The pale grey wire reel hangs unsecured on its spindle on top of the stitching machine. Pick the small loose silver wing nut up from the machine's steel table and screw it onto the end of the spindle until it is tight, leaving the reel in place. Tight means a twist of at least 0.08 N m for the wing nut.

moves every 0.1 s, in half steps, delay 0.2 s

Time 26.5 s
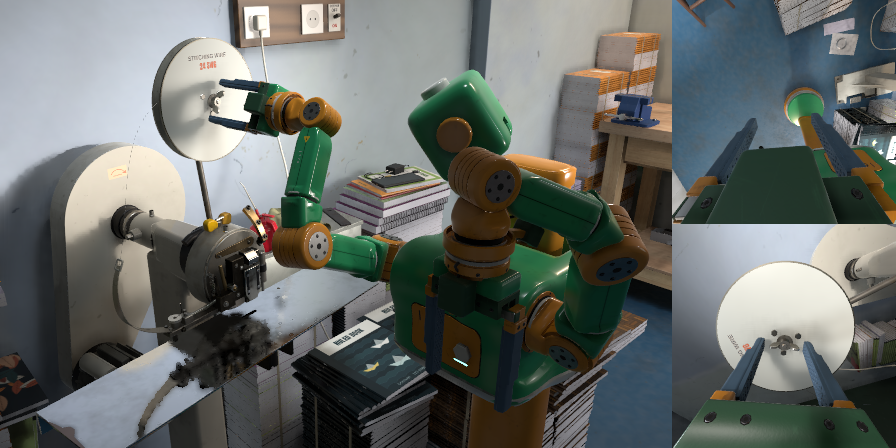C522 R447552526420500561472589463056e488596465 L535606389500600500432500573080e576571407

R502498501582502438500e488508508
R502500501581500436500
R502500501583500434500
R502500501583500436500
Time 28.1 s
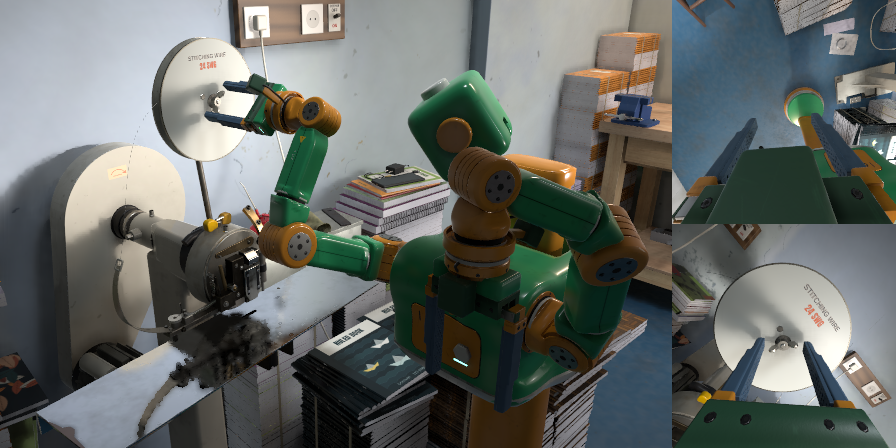C522 R447552525421500561536420548056e481598472 L535606389500600500432500573080e576571407

R502500501502500499500
hold
hold
R502500501498500501460
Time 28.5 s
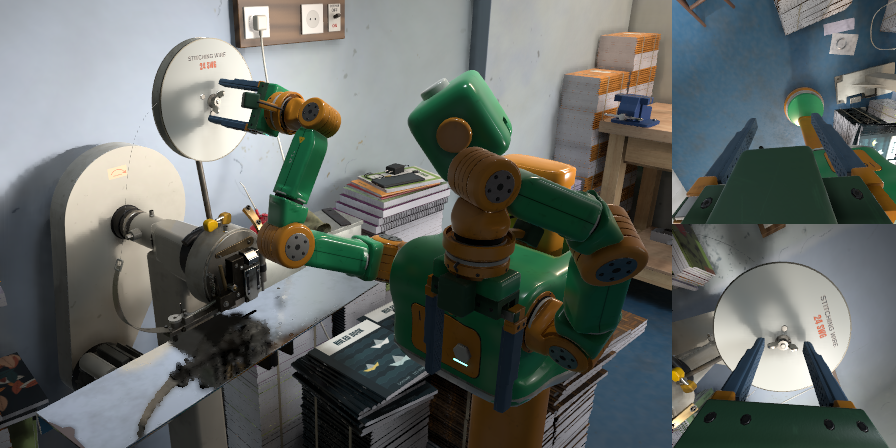C522 R447552526421500561529412537056e481598472 L535606389500600500432500573080e576571407

R504500501498500501460
R504500501500500500460
R504498501500500500490
R504498501490500509490
R504498501458500535490
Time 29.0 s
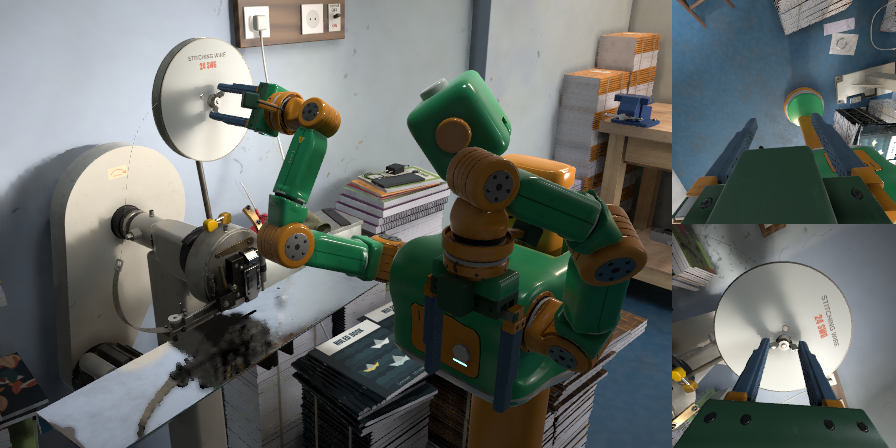C522 R447552525421500561529412538041e481598472 L535606389500600500432500573080e576571407

R504498501427500557500
R504498501415500567500e506500492
R504498501414500569500
R504498501414500569500
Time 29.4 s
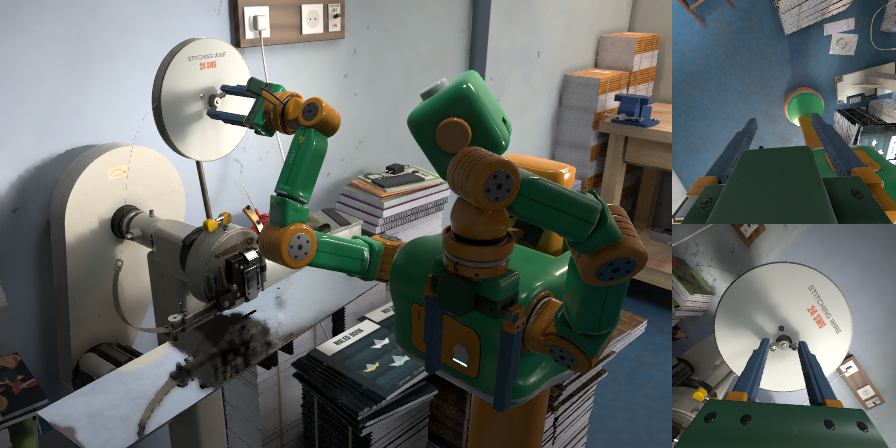C522 R447552526421501561550443566041e482597470 L535606389500600500432500573080e576571407

R504498501414500569500
R504498501414500569500
R505498503413500567500
R505498503414498569500e505500494
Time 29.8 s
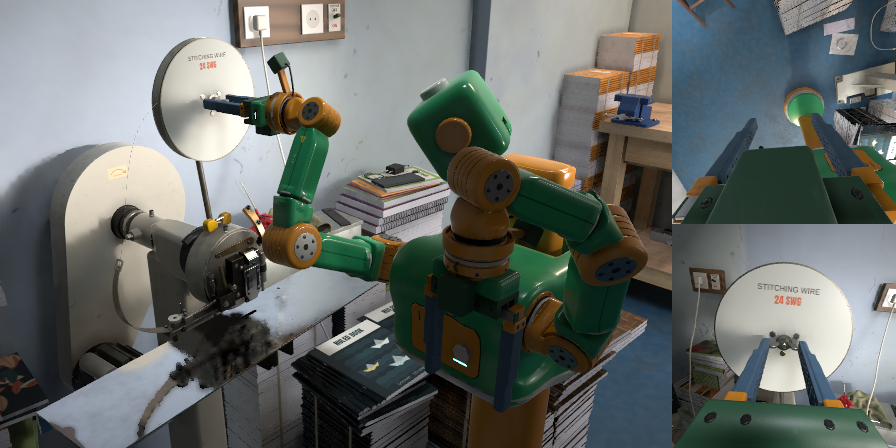C522 R447552526421500561560522577041e485597468 L535606389500600500432500573080e576571407

R505500503414500569500
R505500503413500567500
R505500503413498567500
R504500501414500569500
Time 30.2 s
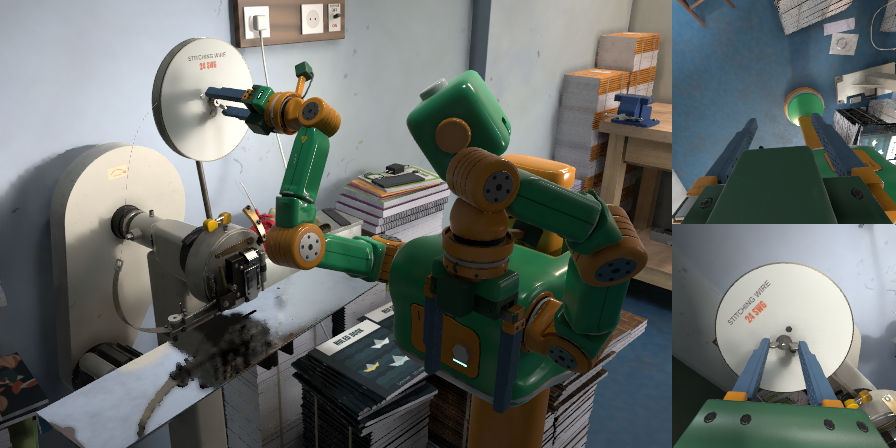C522 R447553526421500561531587539041e486596466 L535606388500600500432500573080e576571407

R504500501414500569500e503504495
R504500501416500569500
R504500501416500569500
R504500501414500569500
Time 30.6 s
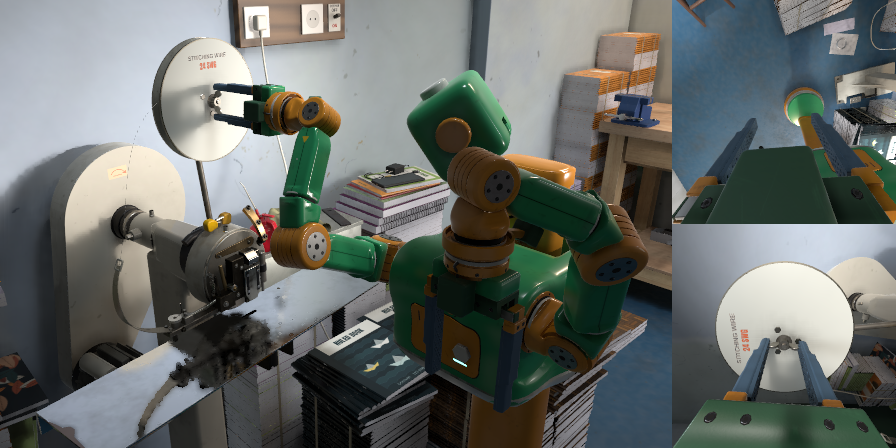C522 R447553526421500561482596476041e488596465 L535606389500600500432500573080e576571407

R504500501414500569500
R504500501413500567500
R504500501422500561500e499502498
R504500501444500544500
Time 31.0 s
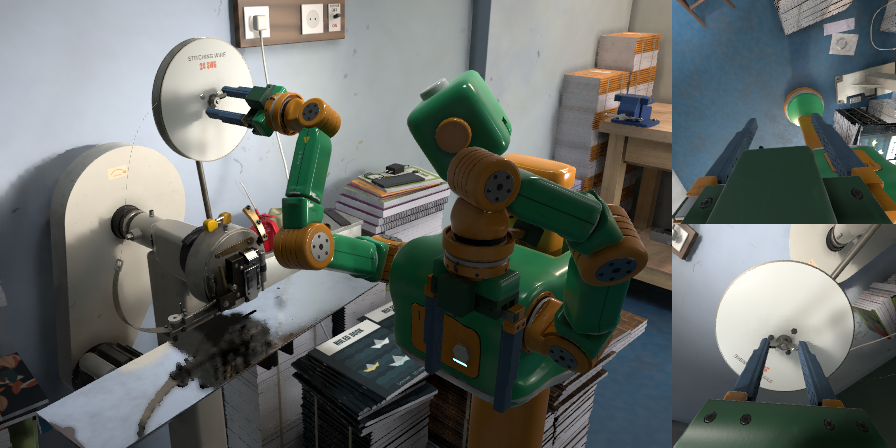C522 R447553526421500561445544429041e489596464 L535606389500600500432500573080e576571407

R504500501466500527500
R504500501482500516500
R504498501486500510500
R505498503488500508500
